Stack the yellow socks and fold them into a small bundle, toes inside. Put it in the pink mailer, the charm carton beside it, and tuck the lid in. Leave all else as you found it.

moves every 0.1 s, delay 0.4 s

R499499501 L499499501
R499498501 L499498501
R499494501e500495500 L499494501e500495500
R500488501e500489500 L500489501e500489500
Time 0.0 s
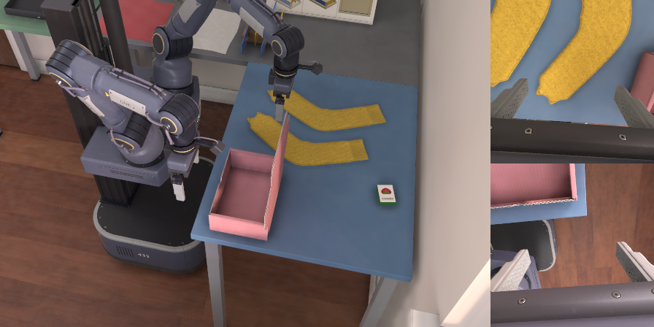C552 R464767447500600500477500403110e397709488 L528784528500600500477500403110e481718590

R500483501e500483500 L500483501e500483500
R499479501e500480500 L499479501e500480500
R499475501e500478500 L499475501e500478500
R499472501e500478500 L499473501e500478500
R499475502e501478500 L499475501e500479500
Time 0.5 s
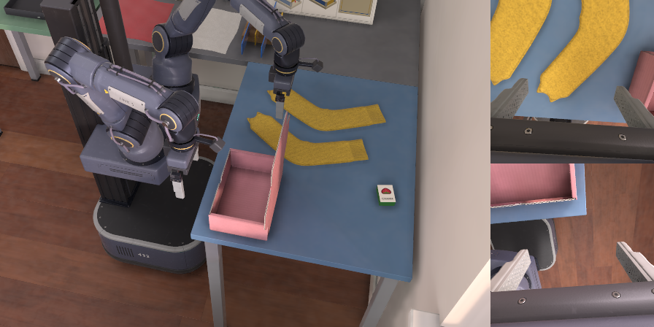C552 R464764447500600500477500403110e397707488 L528780528500600500477500403110e480715590

R499478502e501479500 L499478501e500479500
R499479501e500479500 L500479502e500479500
R500478501e500479500 L500478502e500479500
R500477501e500479500 L499477501e500479500
R499479501e500479500 L499479501e500480500
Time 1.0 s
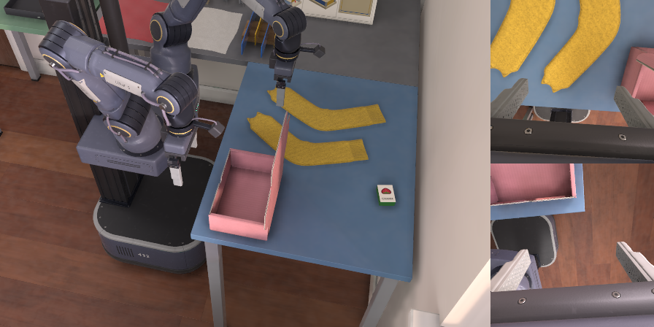C552 R464751447500600500477500403110e397696488 L528768528500600500477500403110e480704590

R499479501e500479500 L499479501e500480500
R499479502e500479500 L499480501e501479500
R499478502e500478500 L499479501e501479500
R499478501e500478500 L500478502e500479500
R499478501e501478500 L500478501e500479500
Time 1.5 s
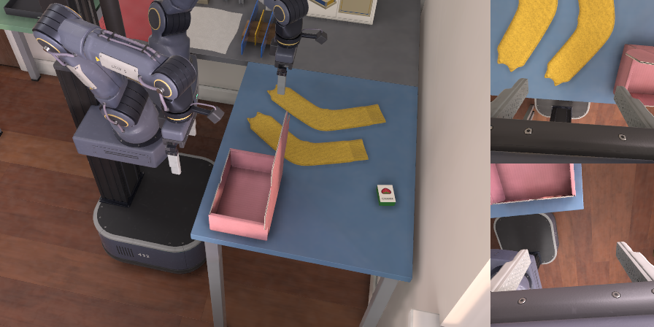C552 R464740447500600500477500403110e397685488 L528756528500600500477500403110e480693590

R499478501e501479500 L499478501e500479500
R499478501e500479500 L499477501e500479500
R499478502e500479500 L499478502e500479500
R499479502e500479500 L499479501e500480500
R500479501e500479500 L499479501e500479500
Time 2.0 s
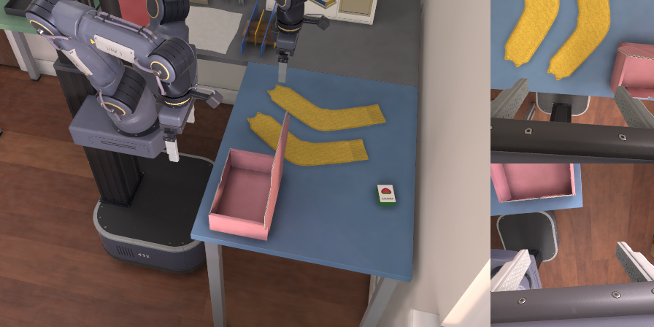C552 R464729447500600500477500403110e397673488 L528745528500600500477500403110e480682590

R500480501e501478500 L499480501e501479500
R499484501e500479500 L499484502e501479500
R499488502e500484500 L500489502e501485500
L499495501
L499498501
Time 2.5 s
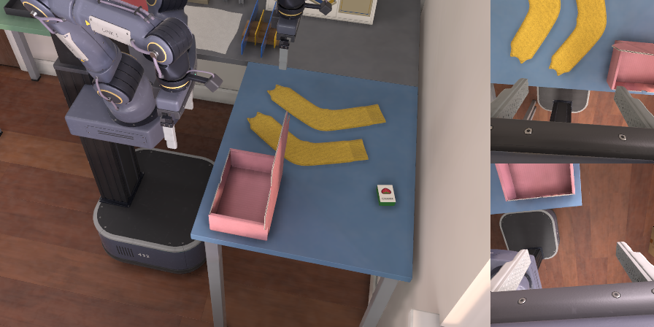C552 R464718447500600500477500403110e397662488 L528734528500600500477500403110e480670590

R499498501
hold
hold
hold
B507500508
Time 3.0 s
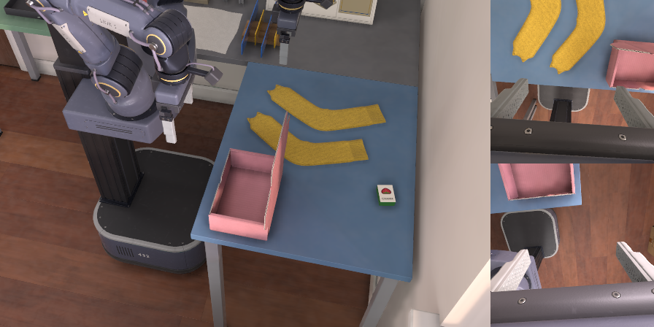C552 R464714447500600500477500403110e398656488 L528730528500600500477500403110e481664590

B521499522
B537499538
B546499548
B547499549
B539499540
B524500525
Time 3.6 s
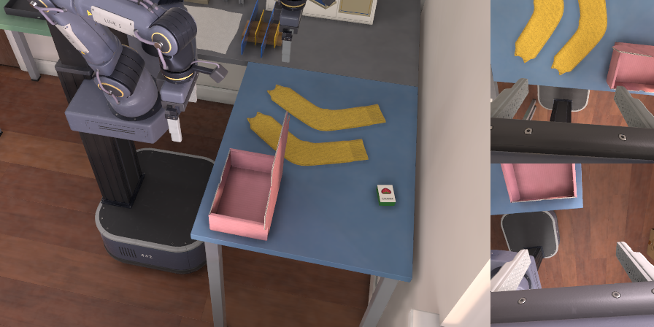C552 R469713448500600500480500402110e403656487 L531730531501600500480500402110e483664591

hold
R494498501
hold
hold
hold
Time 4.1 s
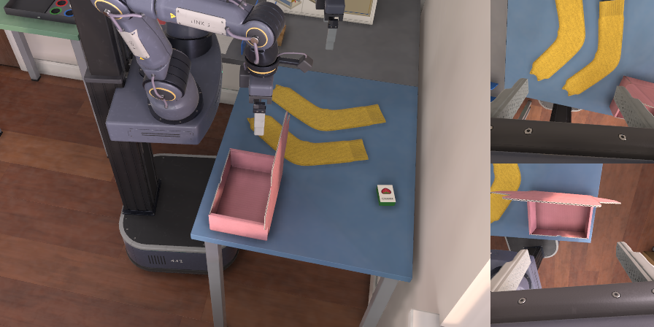C552 R509714453499600500495500400110e435656482 L558731544499600500495500400110e499664597

hold
hold
hold
hold
hold
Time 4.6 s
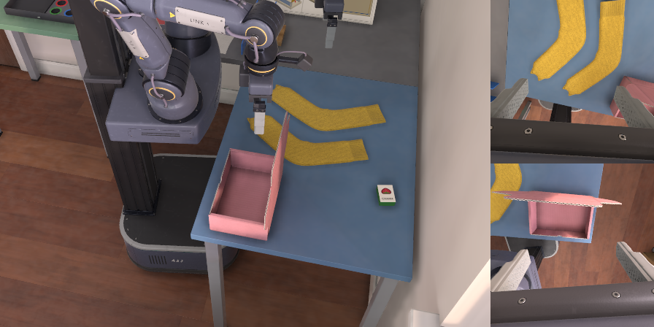C552 R508714453500600500495500400110e435656482 L557730545500600500495500400110e499664597

R512505511500499500460 L494506501500498500460
R525511522500498500460 L489514501500495500460
R536516530500498500460 L485520500500493500460
R541518534500498500500 L482524500500491500460
R543519537500497499500 L479527499500490500460
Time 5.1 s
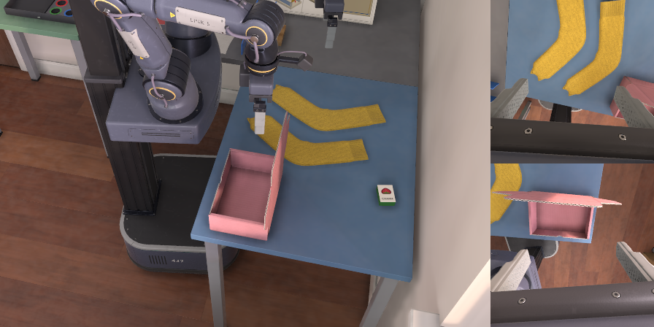C552 R508714453500600500495500400110e435656482 L557730545500600500495500400110e499664597

R545519538500497499460 L477529500500490500470
R546520538500497499464 L477530500499489500500
R545520537 L478530500499489500500
R545520537500498499500 L478530500500489500500
R544521536500497499500 L477530499500490500500
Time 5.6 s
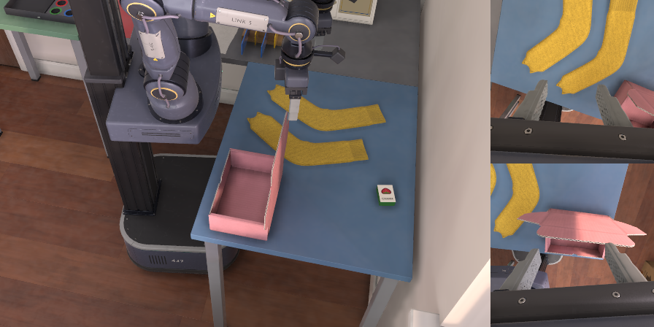C552 R529724470500600500499500400074e450656480 L548743544500600500510500401054e496662598

R543526534500497500500 L477530499500490500500
R539531532500497500500 L478529500500489500500
R536538530500498499500 L478529499500489500500
R532543527500498499500 L477530499500490500500
R528549522500498499500 L477530499500490500500
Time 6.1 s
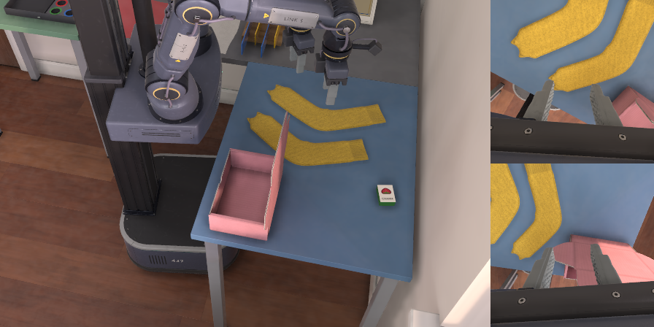C552 R554735489499600500504500400046e475659482 L536760543500600500530500405046e493661596

R524553519 L478530500500489500500
R521554516500499499500 L479529499500489500500
R519555515 L478529499500490500500
R518554514500499499500 L481527499499491499500
R518552514 L482524500499492499500
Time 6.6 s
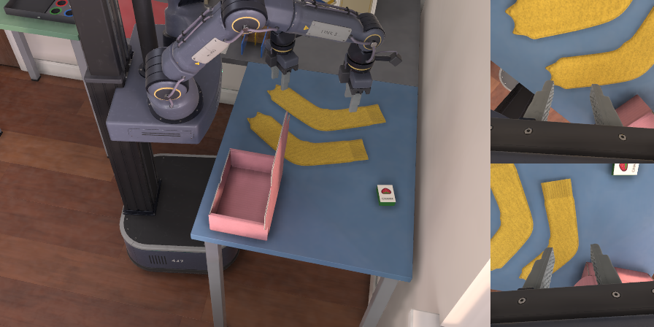C552 R572758503499600500508500400046e499670489 L525776543500600500548500412046e492662589

R515544513500499499500 L486519500500494500500
R511531509 L490513500500496500500
R505516505 L494506500500498500500
L497501501500499500500
hold
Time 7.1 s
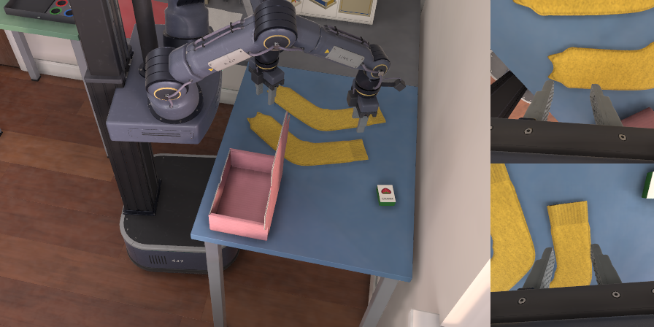C552 R583787511499600500509500400046e516686495 L515791542500600500562500422046e491666578

hold
hold
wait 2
R499498501 L498499501
hold
hold
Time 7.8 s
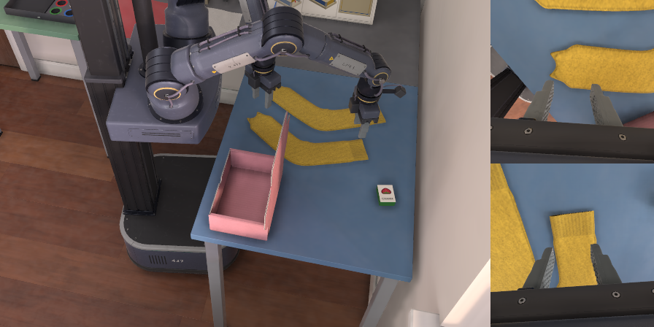C552 R585794513500600500510500400046e521692497 L513793542500600500565500424046e491667575

hold
R499512500 L499513500
R498526500 L499526500
R498536499 L500535501
R499537499 L500536500
R499532499 L499532500
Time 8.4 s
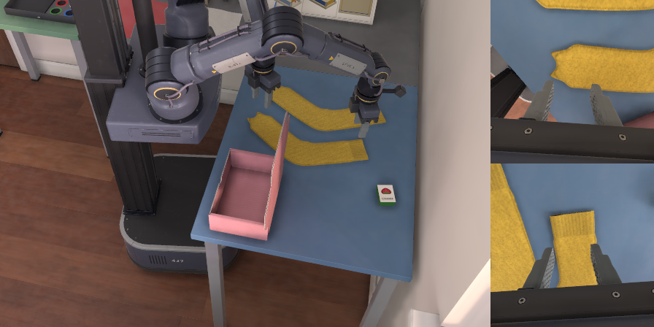C552 R585794513500600500510500400046e521692497 L513794542500600500565500424046e491667575

R499525500 L499526500
R499518501 L499519501
R499514501 L499514501
R499508501 L499508501
hold
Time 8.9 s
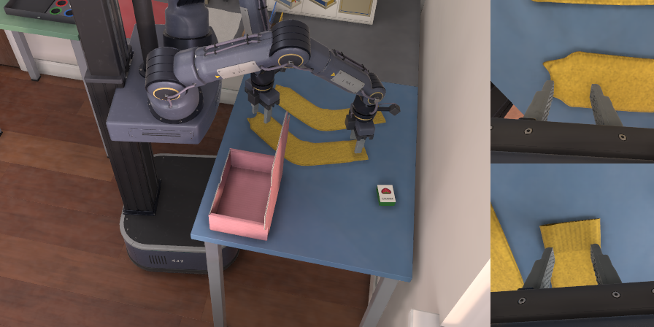C552 R585812512500600500510500400046e526702498 L513811542500600500565500424046e497678565

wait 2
R499501500500500500490 L499501501500501500490
R499501500500501500490 L499501501500501500490
R499501501500501501490 L499501501500500501490
R499501501500500501500
R499501501500499500490
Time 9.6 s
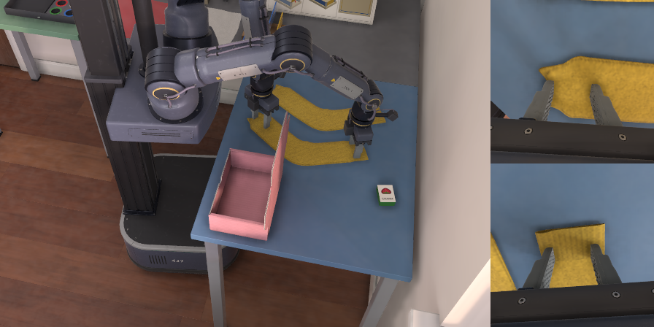C552 R585816512500600500510500400046e527706498 L513817542500600500565500424046e500683561

R499501500500499500490 L499501501501500500490
R499501500500500500490 L499501501501500500490
L498501501500500500490
L498501501500500500490
R498501501500500500490 L498501502500500500492
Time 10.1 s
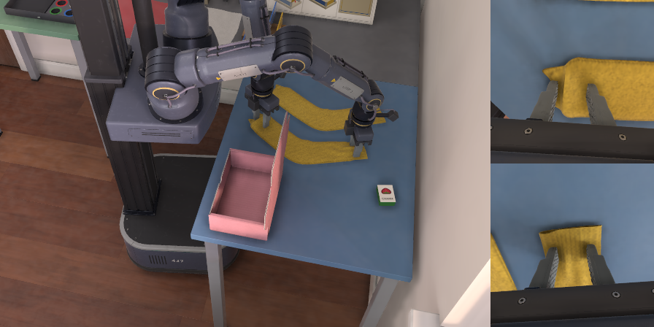C552 R585816512500600500509500400036e527706498 L513817542500600499564500423036e500683562

R498501501500500500490 L499501501500500501492
R499501500500500500492
R499501500500500500492 L499501501501500500495
R499501500500500500495
hold
